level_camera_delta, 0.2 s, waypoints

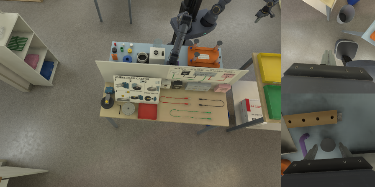R 292 1531 859, 0 100 0, -100 0 9, 72. L 1136 1312 1267, 0 100 0, -95 0 -32, 2. Base. Camera 1570, -1 93 36, 100 1 0

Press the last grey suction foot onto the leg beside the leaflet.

R500520500500501500500 L501501500499500500504 B500500501
